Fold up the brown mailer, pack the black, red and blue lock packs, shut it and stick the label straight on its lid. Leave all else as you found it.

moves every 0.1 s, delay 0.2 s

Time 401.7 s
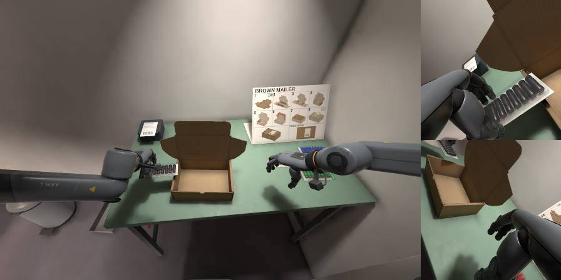C545 R562626334500600500441500581068t517505623i527589625m506589624r484589621e622528259 L445634346499600503512504401045t516485623i526423625m506423625r485429621e382543275 E499545

L564499501500506500500e537511541
L564500501500505500500e540512538
L547499501500504500500e531507526
L520499500
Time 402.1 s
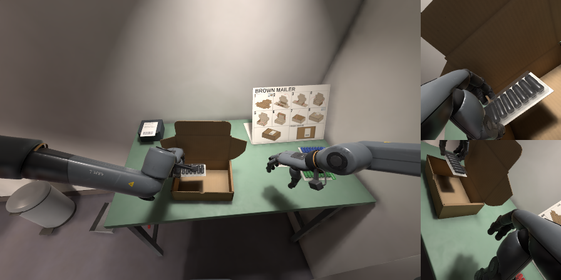C545 R562626334500600500441500581068t517505623i527589625m506589624r484589621e622528259 L473634347500600503503503400045t517485623i526423625m506423625r485429621e396547294 E499545

hold
hold
hold
hold
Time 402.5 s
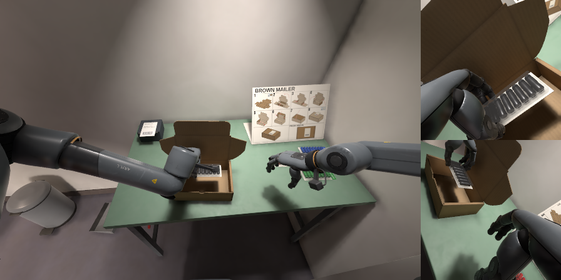C545 R561627334500600500441500581068t517505623i527589625m506589624r484589621e621528259 L485634347500600503500503400045t517485623i526423625m506423625r485429621e404549301 E499545

L500520502
L499541503
L498548503e510530505
L498546503e510526504
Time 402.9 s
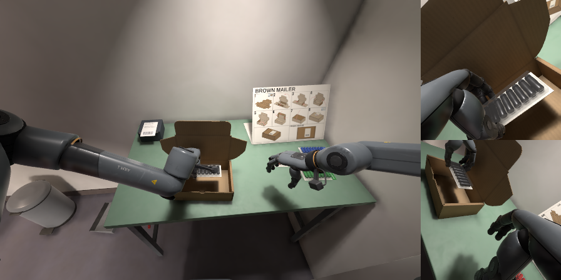C545 R562626334500600500441500581068t517505623i527589625m506589624r484589621e622528259 L485638347500600503500503400045t517485623i526423625m506423625r485429621e404551301 E499545

L499535501e508522502
L499522499e504515500
L500513499e503509500
L500508500
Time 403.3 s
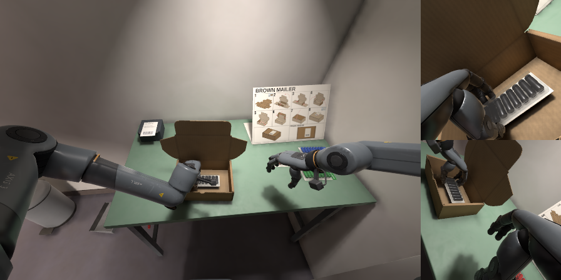C545 R562626334500600500441500581068t517505623i527589625m506589624r484589621e622528259 L485657348500600503500503400045t517485623i526423625m506423625r485429621e409563303 E499545

L499504500
hold
L500502500
hold
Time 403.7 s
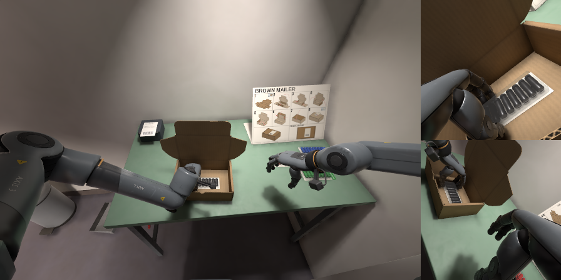C545 R562626334500600500441500581068t517505623i527589625m506589624r484589621e622528259 L485660348500600503500503400045t517485623i526423625m506423625r485429621e409565303 E499545

Lt501481497i499511498m500507498
Lt501494500i500504500m500502500
Lt500501500i500499500m500499500
Lt500501500i500499500m500499500r500498500
Lt500502500i500498500m500498500r500497500
Lt500502500i500498500m500498500r500496500
Lt500506500i500495500m500494500r499493500
Li501495500r499488500
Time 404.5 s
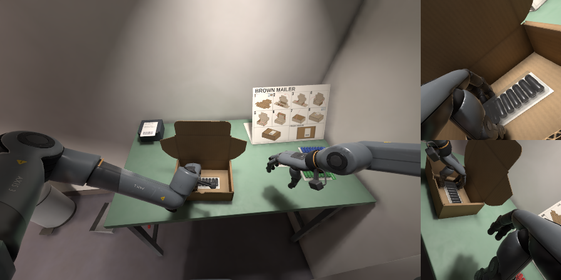C545 R562626334500600500441500581068t517505623i527589625m506589624r484589621e622528259 L485660349500600503500503400049t517487623i526421625m506421625r485427621e409565303 E499545

Lt500507500i500497500r499491500
Lm500499500
Lt500505500
hold
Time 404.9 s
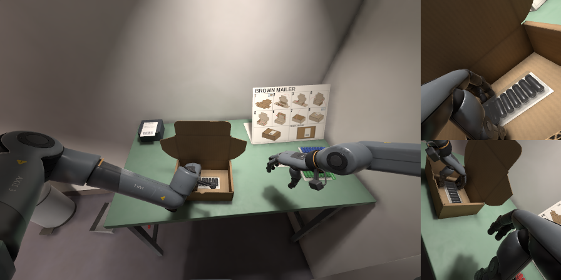C545 R562626334500600500441500581068t517505623i527589625m506589624r484589621e622528259 L485660349500600503500503400058t517490623i527416625m506415625r484416621e409565303 E499545

hold
R514503521501508500500e500503507 L499481497
R528506542503515501500e498507517 L499461496
R533509548503517501500e494502525 L499452498t500499500
R533509549503518501500e487494533 L497453497500501500500t500497500
R533508549503518501500e483493536 L485459494500506500500
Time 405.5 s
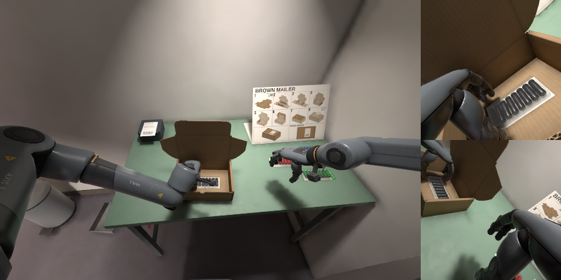C545 R567627343499600502451498587068t517505623i527589625m506589624r484589621e622530263 L485652348500600503500503400061t517494623i527416625m506415625r484416621e407560303 E499545

R532509549504518501500e482497535 L471468490499510501500
R532514548504518500500 L461479487499513501500
R530518543504516499500 L457488486499515500500
R519513527503510500500 L455493485498516500500
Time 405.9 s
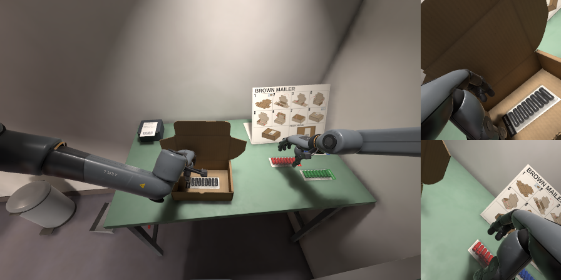C545 R581632364498600505475494597068t517505623i527589625m506589624r484589621e615528277 L478635345500600503491503400059t517491623i527416625m506415625r484416621e397547295 E499545

L455494485498516500500
L455493485499516500500
R500499499 L454493484499516500500
L456494485498515500500
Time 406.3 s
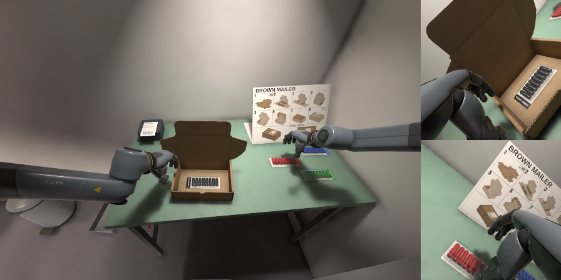C545 R589637376498600508491492599068t517505623i527589625m506589624r484589621e612533285 L459630338500600502468502405059t517491623i527416625m506415625r484416621e382540273 E499545

L460494489498514501500
L474496494499510500500
L491499497
hold
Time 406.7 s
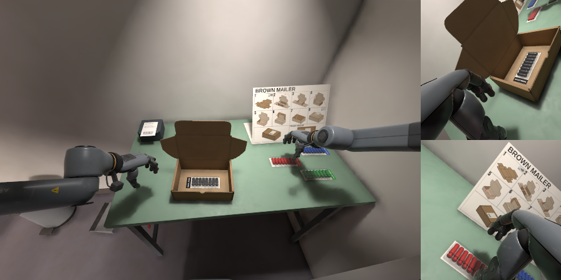C545 R589637377499600509491491599068t517505623i527589625m506589624r484589621e612533286 L440627332500600500447500415058t517491623i527416625m506415625r484416621e377534253 E499545

hold
R502512503497501499500t500501500i500499500m500499500r500499500
R504525505495502499500
R506530506495502500500
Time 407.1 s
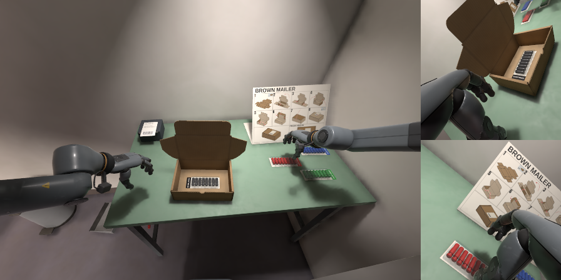C545 R589637377499600509491491599068t517505623i527589625m506589624r484589621e611533286 L437627331501600500444500417058t517491623i527416625m506415625r484416621e376534250 E499545

R506529506495502500500 L500500501
R504527503
R501524501
R501521499
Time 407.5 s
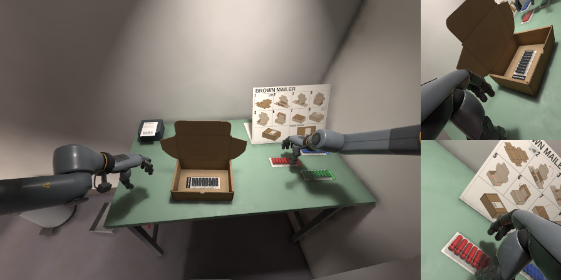C545 R591649379500600501494499600066t517505623i527588624m506588624r484588621e609542291 L437627331500600500444500417058t517491623i527416625m506415625r484416621e376534250 E499545

R500518499
R500514500
R500510500
R500505500
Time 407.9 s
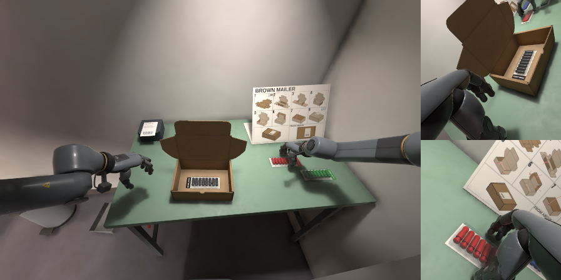C545 R592658379500600500494500600066t517505623i527588625m506588624r484588621e609550293 L437627331500600500444500417058t517491623i527416625m506415625r484416621e376534250 E499545

R500501500
hold
hold
Rt500504500i500496500m500497500r500498500
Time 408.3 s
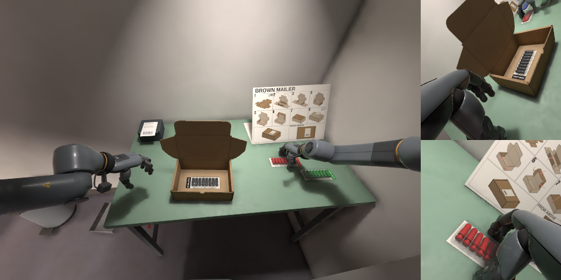C545 R592661379500600500494500600066t517505623i527588625m506588624r484588621e609553293 L437627331500600500444500417058t517491623i527416625m506415625r484416621e376534250 E499545

Rt500506500i499494500m500495500r500496500
Rt500506500m500495500r500496500
Rt500505500i499495500m500495500r500495500
Rt500505500i500495500m500495500r500495500
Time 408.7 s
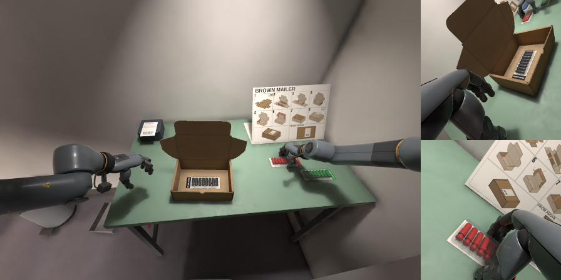C545 R592661379500600501494499600058t517509623i527584625m506585624r484586621e609553293 L437627331500600500444500417058t517491623i527416625m506415625r484416621e376534250 E499545

Ri500495500m500495500r500495500
Rt500504500i500495500m500495500r500495500
Rt500499500i500501500m500495500r500495500
Rt500503500i500499500m500499500r500495500
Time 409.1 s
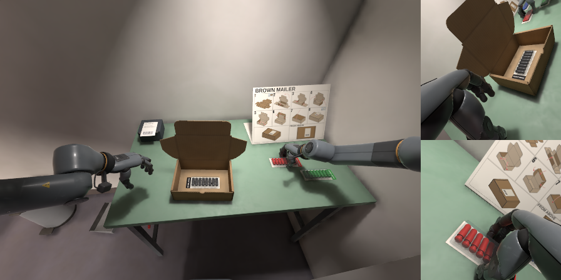C545 R592661379500600501494499600049t517513623i526579625m506579624r484580621e609553293 L437627331500600500444500417058t517491623i527416625m506415625r484416621e376534250 E499545

Rt500512499i500495500m500499500
Rt501520497i499490499m500498499r500497499
Rt501521497i499490499m500496499r500496499
Rt501521497i499488498m500494499r500496499
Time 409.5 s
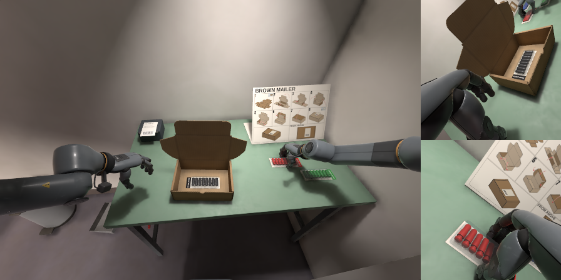C545 R592661379500600500494499600047t517514623i526578625m506578625r485576622e609553293 L437627331500600500444500417058t517491623i527416625m506415625r484416621e376534250 E499545

Rr500497499
Rm500494499
hold
hold
hold
R499500500
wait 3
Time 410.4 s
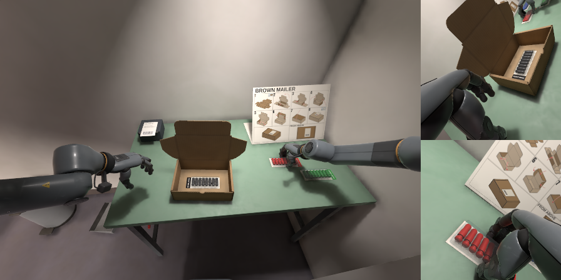C545 R591661379500600500494500600046t517515624i526577625m506577624r485577621e609553293 L437627331500600500444500417058t517491623i527416625m506415625r484416621e376534250 E499545

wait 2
Re498497502
Re498497502
Re498497502
Re498497502
Re509506490
R501500500e511509487
Re513513484
Re516517480
Re518521477
Re521526473
Re523532468
Re525537465
Re522531469
Re520525473
R501500500499501500500e518521477
Re516517480
Re514514483
Re512510485
R502495499e512505486
R502487499e511495487 Le500500501
R503468498e505466494
R497447496e500443493
R492445486e496437489
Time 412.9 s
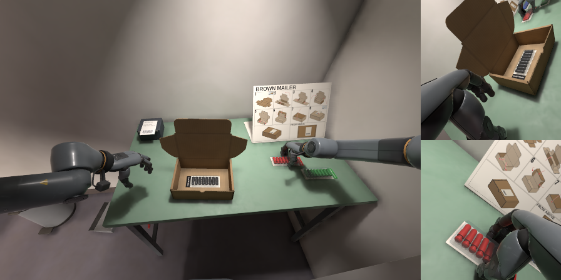C545 R592657378499600500494500600046t517515624i526577625m506577624r485577621e611551290 L437626331500600500444500417058t517491623i527416625m506415625r484416621e376533249 E499545

R483448480500501499500e504448477
R471468469e513472469
R461487461499503498500e517492470
R450496452e524508465
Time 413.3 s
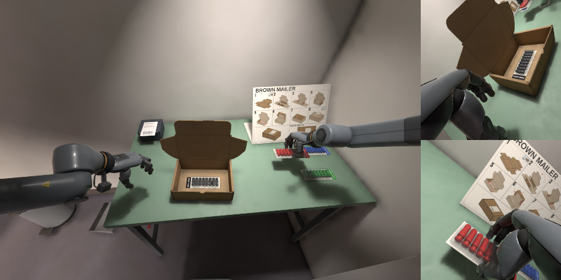C545 R589636374498600501493499600046t517515624i526577625m506577624r485577621e610529287 L437627331501600500444500417058t517491623i527416625m506415625r484416621e377533250 E499545

R431495437499506496500e530517459
R409494419e532522457
R387493403500507495500e530523463
R362493396500508495500e515512484
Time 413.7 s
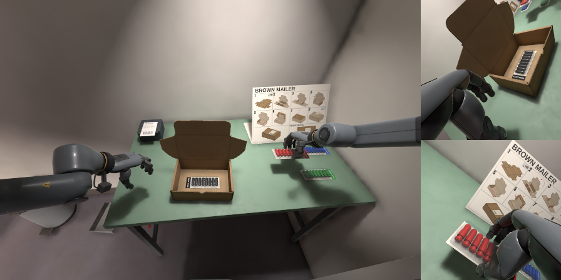C545 R586635371496600500492500600046t517515624i526577625m506577624r485577621e610528284 L437627331500600500444500417058t517491623i527416625m506415625r484416621e376533250 E499545

R336494393
R309495395500509496500e499534517
R282495397e469517544
R254494399e433499567
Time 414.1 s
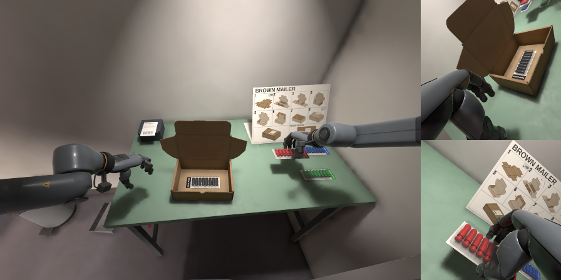C545 R586634371496600500492500600046t517515624i526577625m506577624r485577621e610528285 L437627331500600500444500417058t517491623i527416625m506415625r484416621e376533250 E499545

R226494401500510496500t502521496r500498500e397486583
R200494403e349465592
R173495406e302451595
R148502408500511496500e263447594
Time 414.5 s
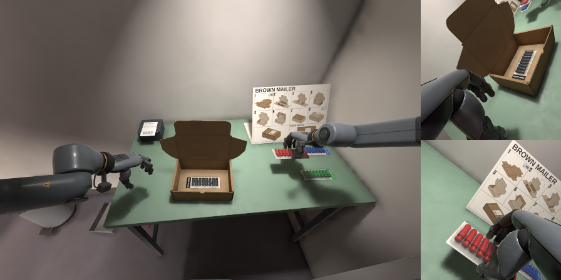C545 R586634371496600500492500600046t517515624i526577625m506577624r485577621e610528284 L437627331500600500444500417058t517491623i527416625m506415625r484416621e376533250 E499545

R126512411e231452593
R119534413e224473602
R116558415e224498612
R116570415e226511616
R116578415e227519618
R116583415e227524619
R116586415e228527620
R116587415e228528621
Re228528621
Re228528621
Re228528621
Re228528621
Re228528621
Re228528621
R500500500500500500500
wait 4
R498499497504497503500
R497497495509494505500
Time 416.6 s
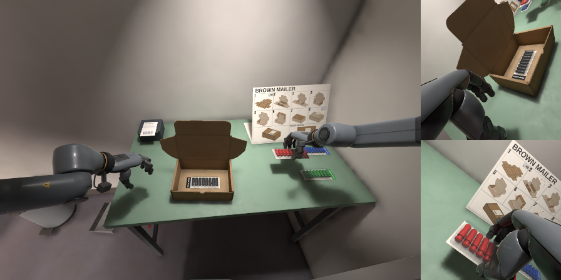C545 R586634371496600500492500600046t517515624i526578625m506577625r485577621e610528284 L437627331500600500444500417058t517491623i527416625m506415625r484416621e376533250 E499545

R500496495510494505500
R501496497508495505500
R501496497507495504500
R498496496507496504500
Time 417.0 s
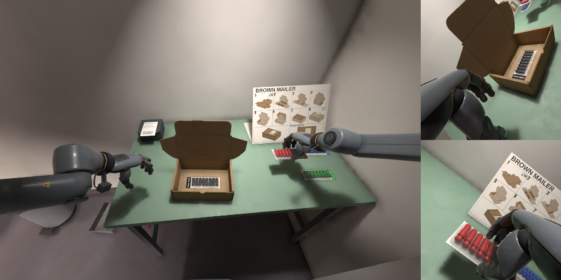C545 R585633370490599509485490598046t517515624i526578625m506577625r485577621e618536276 L437627331500600500444500417058t517491623i527416625m506415625r484416621e376533250 E499545

R497496496507496504500
R496497495506496503500
R495496490506497503500
R484495477
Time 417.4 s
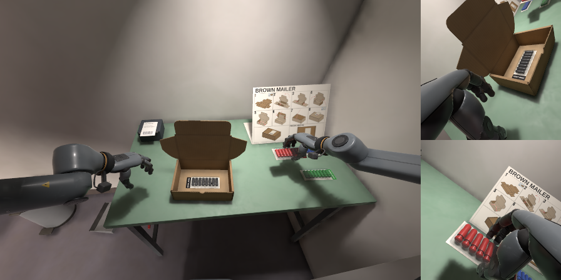C545 R584632368483597518479479596046t517515624i526578625m506577625r485577621e625548265 L437627331500600500444500417058t517491623i527416625m506415625r484416621e376533250 E499545

R474496464501500500500
R466496461499502498500e500475489
R463498463497503498500
R459500470495504497500
